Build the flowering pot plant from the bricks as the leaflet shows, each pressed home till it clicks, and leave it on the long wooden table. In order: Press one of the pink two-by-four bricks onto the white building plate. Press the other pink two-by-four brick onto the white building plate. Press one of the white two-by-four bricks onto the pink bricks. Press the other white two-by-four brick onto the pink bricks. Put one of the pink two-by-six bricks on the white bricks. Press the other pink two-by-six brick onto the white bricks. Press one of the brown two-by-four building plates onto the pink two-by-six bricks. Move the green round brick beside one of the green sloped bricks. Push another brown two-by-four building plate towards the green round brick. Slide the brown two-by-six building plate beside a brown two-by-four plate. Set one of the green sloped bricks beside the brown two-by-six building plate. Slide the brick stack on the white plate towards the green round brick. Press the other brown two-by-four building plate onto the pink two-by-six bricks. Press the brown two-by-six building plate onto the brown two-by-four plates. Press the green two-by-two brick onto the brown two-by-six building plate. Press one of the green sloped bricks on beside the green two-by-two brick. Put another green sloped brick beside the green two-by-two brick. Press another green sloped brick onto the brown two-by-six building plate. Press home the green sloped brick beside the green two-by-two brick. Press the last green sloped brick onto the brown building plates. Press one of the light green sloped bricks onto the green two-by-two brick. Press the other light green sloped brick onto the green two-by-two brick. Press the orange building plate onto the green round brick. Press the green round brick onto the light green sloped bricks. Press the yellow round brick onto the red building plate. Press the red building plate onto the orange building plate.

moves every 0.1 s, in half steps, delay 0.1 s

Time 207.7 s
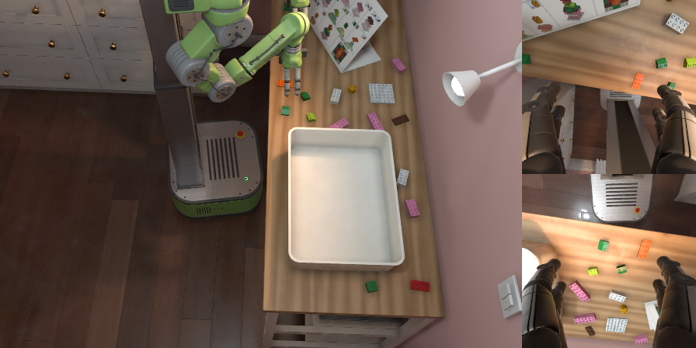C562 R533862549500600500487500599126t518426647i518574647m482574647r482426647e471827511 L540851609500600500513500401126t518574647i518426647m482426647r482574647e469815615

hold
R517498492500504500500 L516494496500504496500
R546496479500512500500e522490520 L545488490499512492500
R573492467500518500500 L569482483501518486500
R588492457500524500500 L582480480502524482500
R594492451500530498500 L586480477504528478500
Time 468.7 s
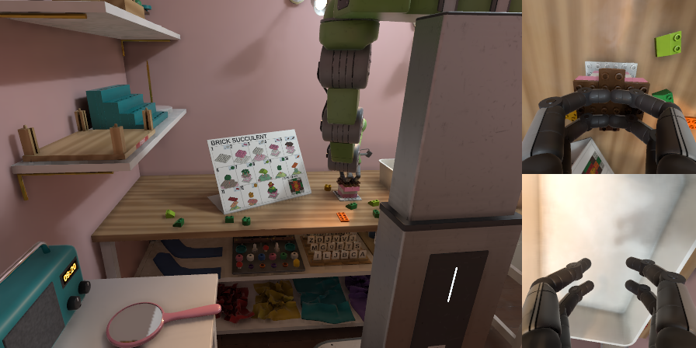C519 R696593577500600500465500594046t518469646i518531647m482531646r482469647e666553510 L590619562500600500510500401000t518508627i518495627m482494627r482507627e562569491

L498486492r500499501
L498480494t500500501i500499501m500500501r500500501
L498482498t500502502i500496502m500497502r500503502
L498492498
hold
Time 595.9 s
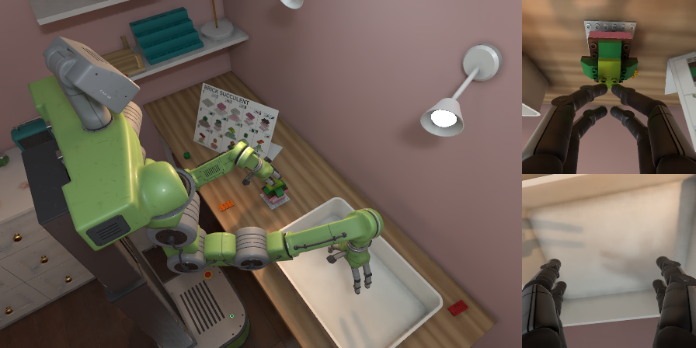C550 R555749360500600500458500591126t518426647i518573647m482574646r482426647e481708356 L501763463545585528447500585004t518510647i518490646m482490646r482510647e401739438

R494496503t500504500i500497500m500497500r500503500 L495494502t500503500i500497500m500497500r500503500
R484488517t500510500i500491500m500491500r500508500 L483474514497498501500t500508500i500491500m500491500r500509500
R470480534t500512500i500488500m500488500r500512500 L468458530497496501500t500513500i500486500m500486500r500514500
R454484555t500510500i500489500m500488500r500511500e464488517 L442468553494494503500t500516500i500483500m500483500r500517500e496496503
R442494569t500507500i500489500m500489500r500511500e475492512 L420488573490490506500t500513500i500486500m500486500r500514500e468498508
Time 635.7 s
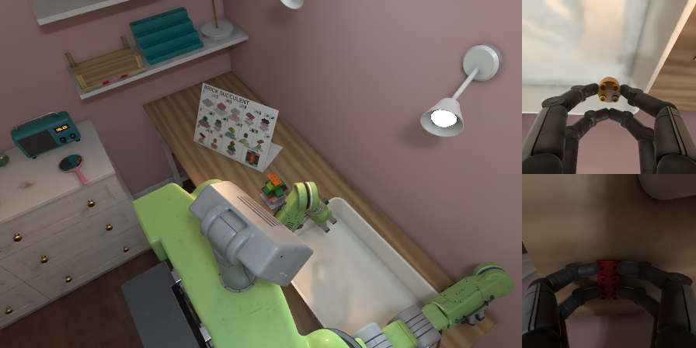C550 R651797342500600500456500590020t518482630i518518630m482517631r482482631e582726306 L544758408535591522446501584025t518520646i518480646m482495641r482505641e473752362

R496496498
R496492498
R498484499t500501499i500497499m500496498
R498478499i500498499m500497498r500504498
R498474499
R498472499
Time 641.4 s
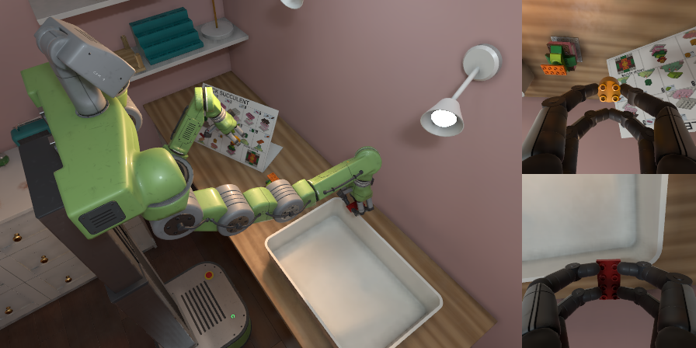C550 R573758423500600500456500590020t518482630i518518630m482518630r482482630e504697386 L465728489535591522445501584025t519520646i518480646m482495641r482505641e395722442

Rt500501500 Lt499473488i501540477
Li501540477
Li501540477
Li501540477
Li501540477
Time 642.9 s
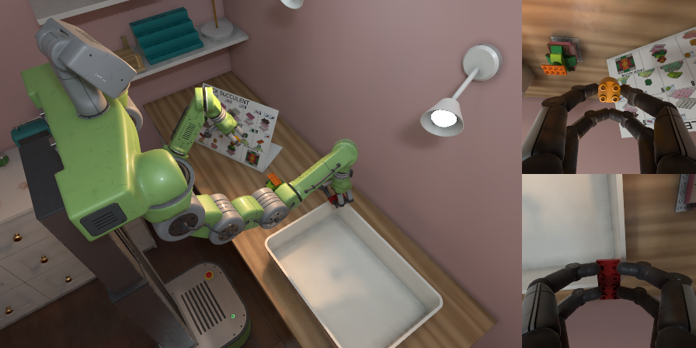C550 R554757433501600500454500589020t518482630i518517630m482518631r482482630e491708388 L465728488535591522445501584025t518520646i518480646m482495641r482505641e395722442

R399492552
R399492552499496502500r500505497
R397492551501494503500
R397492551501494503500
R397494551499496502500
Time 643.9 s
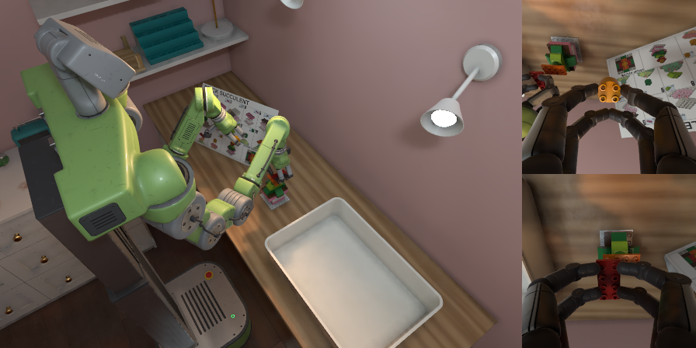C550 R501756461499600500447500585020t518482630i518517630m482518631r482482630e465717397 L465728489535591522445501584025t518520646i518480646m482495641r482505641e395722442

hold
R498500499
R499498497
hold
hold
hold
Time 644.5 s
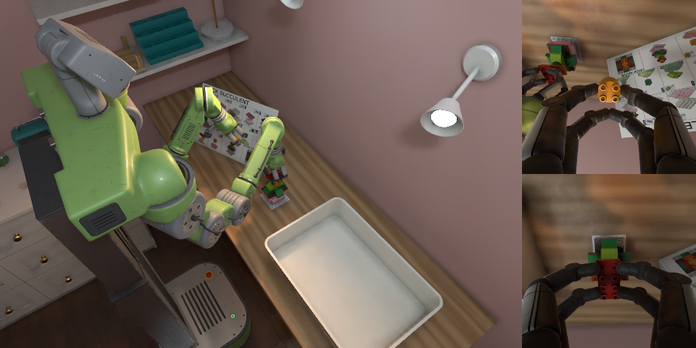C550 R499758462499600500447499585020t518482630i518517630m482518631r482482631e464717397 L465728489535591522445501584025t518520646i518480646m482495641r482505641e395722442

hold
R500498496
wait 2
R498500499
R497506501
R497512501501502498500
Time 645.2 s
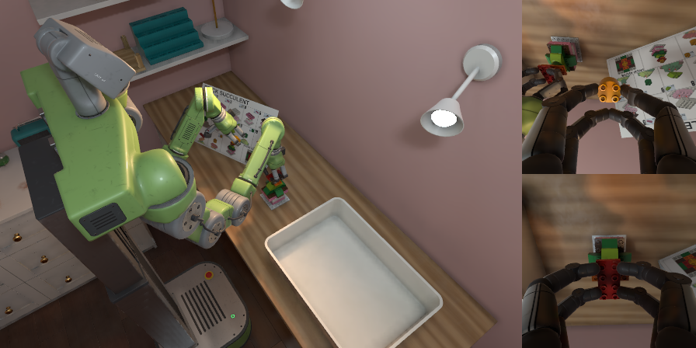C550 R499758462499600500447499585020t518482630i518517630m482518631r482482631e464717397 L465728489535591522445501584025t518520646i518480646m482495641r482505641e395722442

R497512501
R498508499
R499504497
R499504497
hold
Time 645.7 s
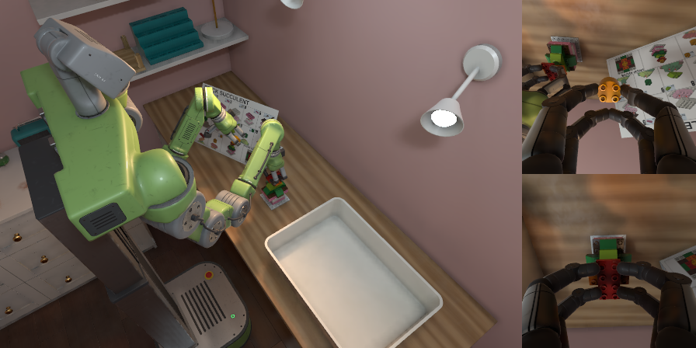C550 R499761462499600500448500585020t518482630i518517630m482518631r482482631e464718396 L465728489535591522445501584025t518520646i518480646m482495641r482505641e395722442

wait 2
R501498498
hold
R499500497502502501500
R499502497
R499504497500500500500
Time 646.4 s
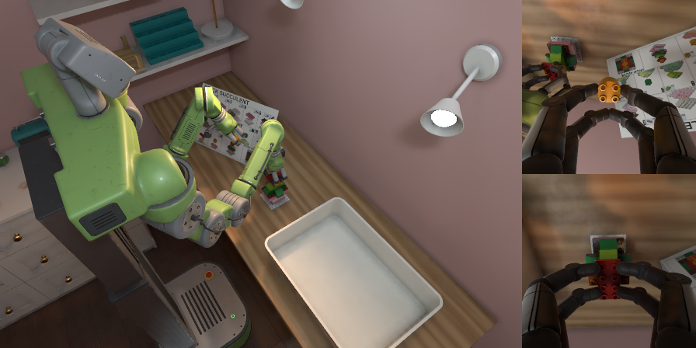C550 R499762462499600501448499586020t518482630i518517630m482518631r482482631e464719396 L465728489535591522445501584025t518520646i518480646m482495641r482505641e395722442

R499504497
R499506497t500501500
R499510497i500498499
R499516497i500497499m500495498
R499520497t500502499m500495498r500505498
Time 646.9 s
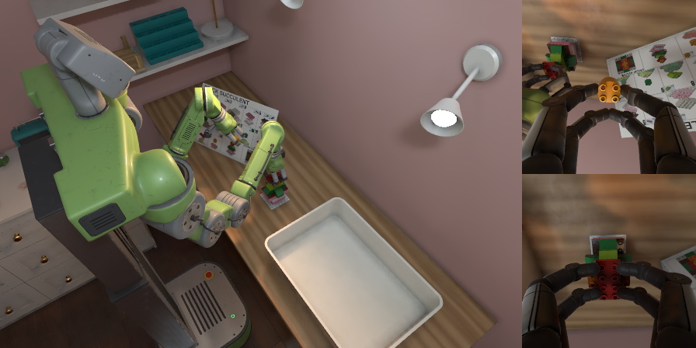C550 R499763462499600501448499586020t518481630i518517630m482518630r482482630e464719396 L465728488535591522445501584025t518520646i518480646m482495641r482505641e395722442

R499524497i500497499
R499526497
R499526497t500503500i500496499
hold
R498518495
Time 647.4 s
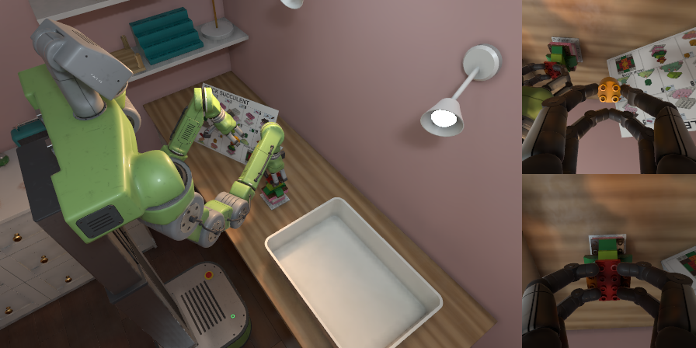C550 R499764463500600502448499586020t518481629i518517629m482517630r482482629e464719396 L465728488535591523445501584025t518520646i518480646m482495641r482505641e395722442

R498512495
R499504497
R499498497
R497498496
hold
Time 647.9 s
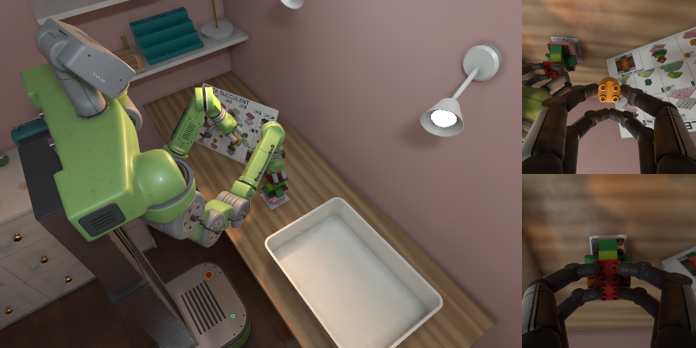C550 R499764463499600500448499586020t518482630i518518630m482518630r482482630e464719396 L465728489535591522445501584025t518520646i518480646m482495641r482505641e395722442

Rt500502499
hold
Ri500497498m500496498r500504498 L495498493
R499500497t500501500i500499500m500499500r500501500 L475502475499500502500e474496481
Rt500499500i500501500m500501500r500499500e500498500 L451508451498500504500e446492462
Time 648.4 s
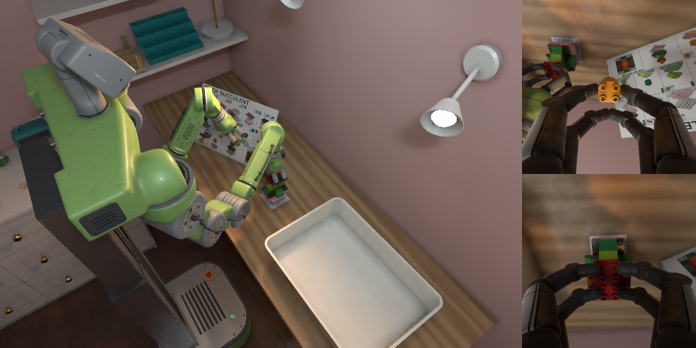C550 R499764462499600500448499586020t518482630i518518630m482518630r482482630e464719396 L464728488535591522445501584025t518520646i518480646m482495641r482505641e395722442

R499498497t500498500i500502500e500502500 L431512431496500507500e423486449
Rt500497500i500503500m500503500r500497500e502504501 L423514420493500508500e412482448
R499498497i500503500m500503500r500497500 L426514414493502510500
Rm500503500 L431516408494502511500
R501498498 L446520403493500512500
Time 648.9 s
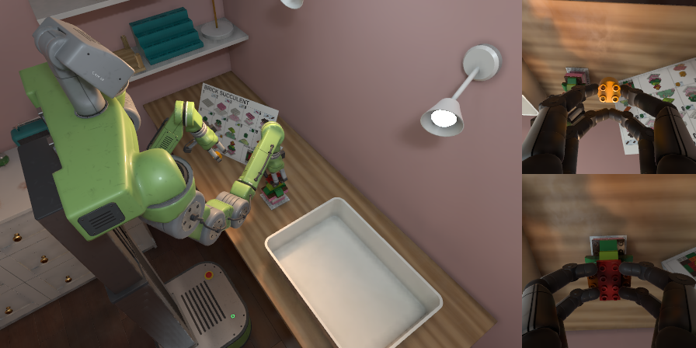C550 R499763462499600500448499586026t518479630i518520630m482520630r482479630e464719396 L446732468529594519446500584025t518520646i518480646m482495641r482505641e375719430

R501492498t500498500i500502500m500502500r500498500 L464522399491500513500
R501464498t500492500i500508500m500507500r500492500 L502524403491500513500
R506438489502496501500t500489502i500511501m500510500r500490500 L544526419492502511500
R523442462504480502500t500492502 L581522451490502510500
R538464434505460503500r500495500 L603518483489500512500
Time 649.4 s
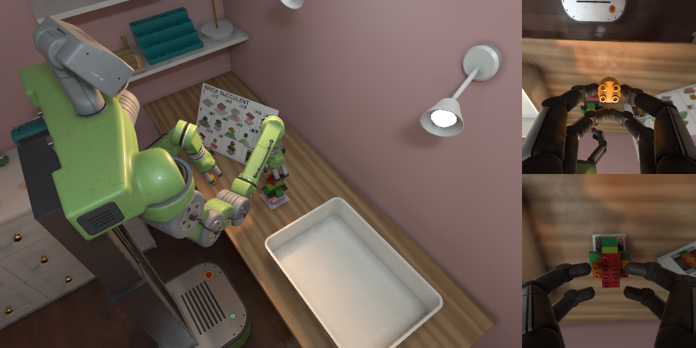C550 R500755461499600502446498584043t518470631i518529630m482529630r482471630e465717396 L446738445519597513446500584025t518520646i518480646m482495641r482505641e366716435

R544484422507448504500t500499500 L612514511492500511500
R543492421508442502500t500500499 L612510528493502510500
R540498426511438501500 L608506540491502509500
R537500431511436501500 L604506547492500507500
R536502433510436499500 L604508552494500506500
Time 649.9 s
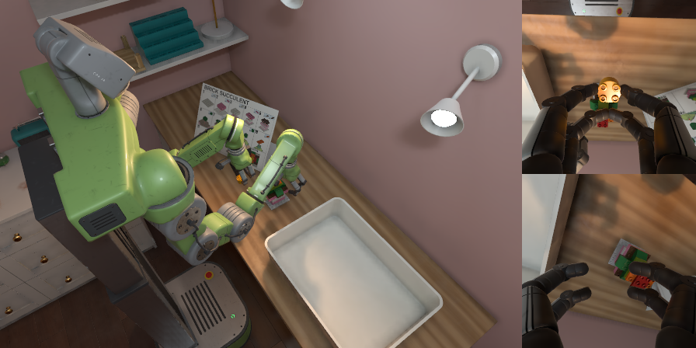C550 R511751441494599509412491546048t518468631i518532631m482532630r482468630e466718384 L474742451507600505447500584025t518520646i518480646m482495641r482505641e398713437

R538502434510436499500 L603510553494502506500
R538504434513436498500 L600514551495502504500
R536504433514438496500 L590518544496500503500
R537506431514440496500 L567522532
R538508430514440494500 L542522523498500499500
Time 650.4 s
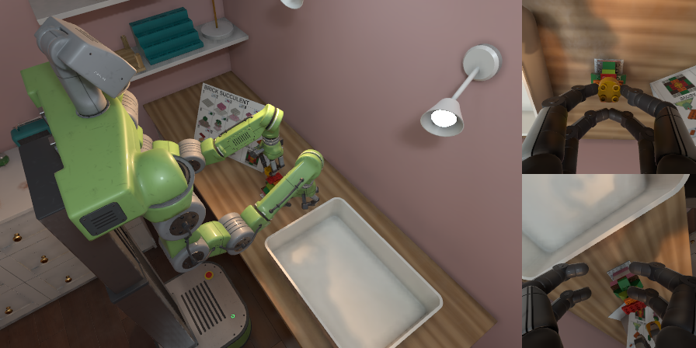C550 R521752424489598516401491488048t518468631i518532631m482532630r482468630e468717373 L500747463500600500447500585025t518520646i518480646m482495641r482505641e427709446

R536510429514444494500 L518514512
R534514432513450493500
R527522446507464495500
R521524461505480496500
R510516481502492496500 L499500502501500498500
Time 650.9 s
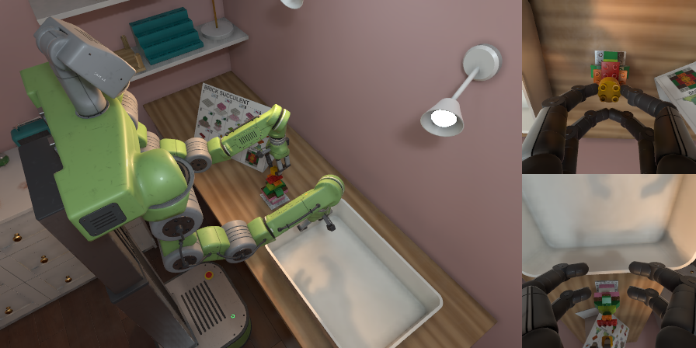C550 R531758407485596522416499446048t518468631i518532631m482532630r482468630e470716365 L504750465500600499447501585025t518520646i518480646m482495641r482505641e432710448

Re496466498 Le490462497
R498500499
R496498500500500500500
Re496464498 Le503488499
L498498499
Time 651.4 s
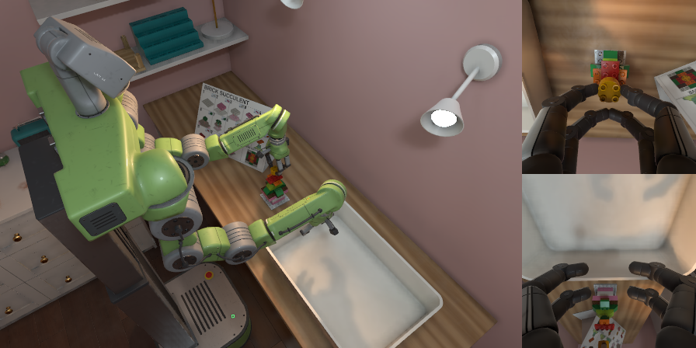C550 R531759406486596522416500445048t518468631i518532631m482532630r482468630e470716365 L504750465501600499447501585025t518520646i518480646m482495641r482505641e431705447

hold
R500498500
hold
hold
L497498501
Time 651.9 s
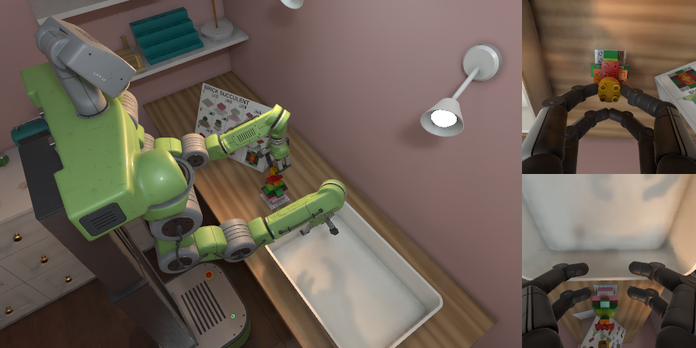C550 R532759406485596522416500445048t518468631i518532631m482532630r482468630e470711365 L504750465501600499447501585025t518520646i518480646m482495641r482505641e430705447

R497498501 L496498503
hold
R497498501
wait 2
L496514498502498501500
L495528497504498502500
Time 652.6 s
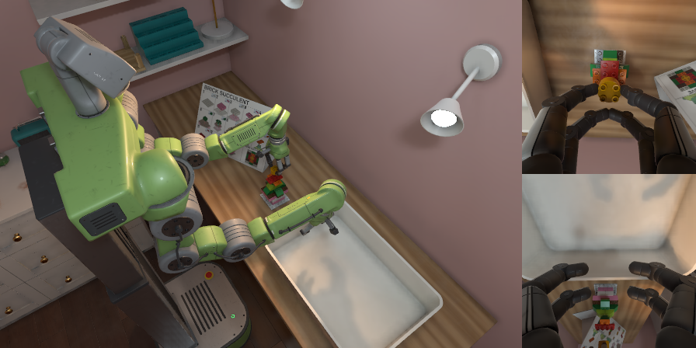C550 R532758406486596522416500445048t518468631i518532631m482532630r482468630e470711365 L504750466501600499447501585025t518520646i518480646m482495641r482505641e430705447

L495530497
L496522498
L496514498
L498506499
hold
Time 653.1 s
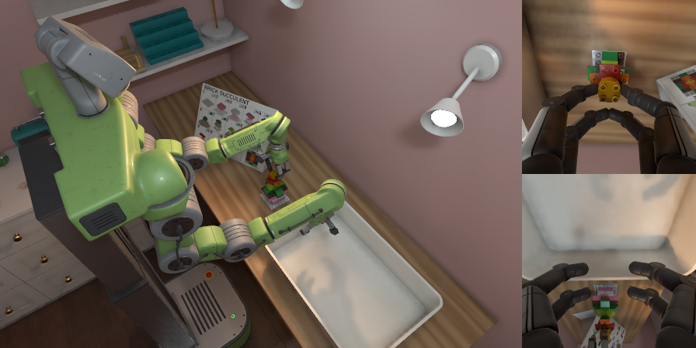C550 R532758406486596522416500445048t518468631i518532631m482532630r482468630e470712365 L504756465500600501446499584025t518520646i518480646m482495641r482505641e430708447

hold
L497498501
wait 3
L497500501
L497502501499500502500
L498504499
L498504499i499540477
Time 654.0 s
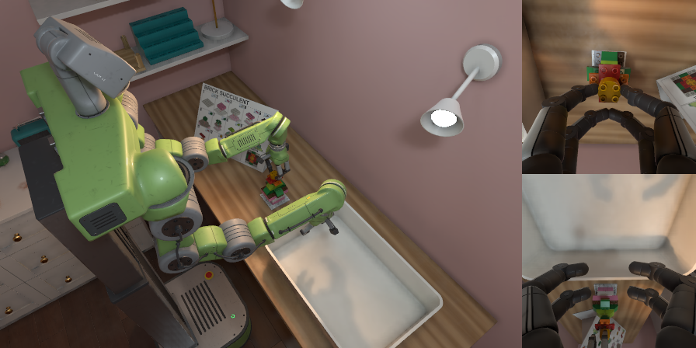C550 R532758406486596522416500445048t518468631i518532631m482532630r482468630e470711365 L503757465499600501446499584025t518520646i518480646m482495641r482505641e430708447

L496504498i499540477
L496506500t501473488i499540478
L497510501
L497514501i499540478
L496520500
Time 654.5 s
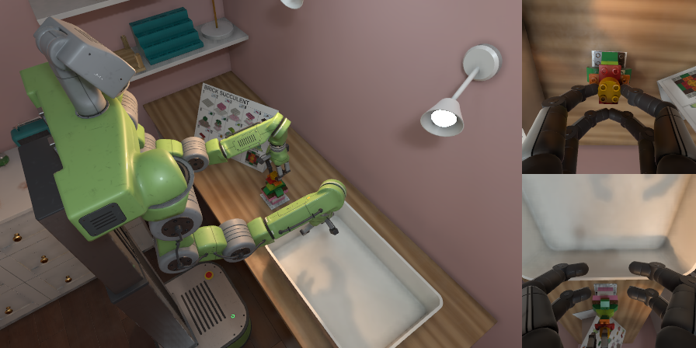C550 R531758406486596522416500445048t518468631i518532631m482532630r482468630e470711365 L504758465499600500446499584025t518520646i518480646m482495641r482505641e430708447

L496522500
L496524500
L496524500t500472486i500539480
hold
L495516502
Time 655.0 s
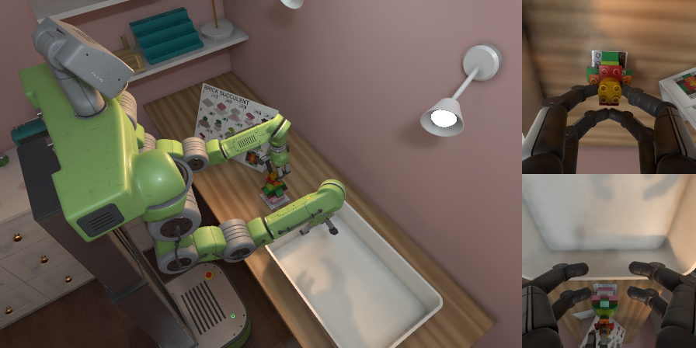C550 R531758406486596522416500445048t518468631i518532631m482532630r482468630e470711365 L504759465499600500446499584024t519521646i518481645m482495641r482505641e431709447

L495510502
L496504500
L496498500
hold
hold
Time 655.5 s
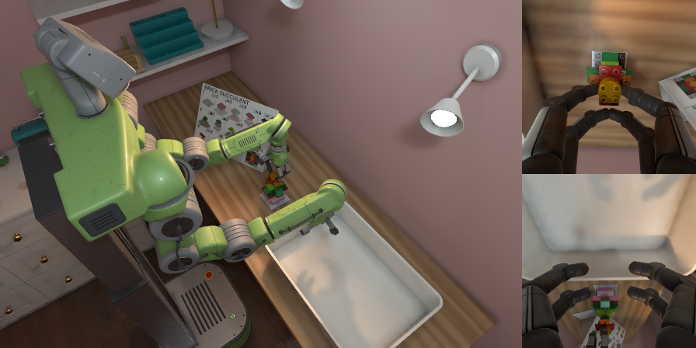C550 R532759406485596522416500445048t518468631i518532631m482532630r482468630e470712365 L504759465499600500447499584025t519521646i518480646m482495641r482505641e430709447

L496498500t500478491i500530487m500516491r500483491
Lt500492498i500511497m500506498r500494498
Lt500501500i500500501m500499500r500501500
Lt500501500i500499500
Lt500501499i500499499m500499499r500501499
Lt500501500i500498500m500498500r500502500
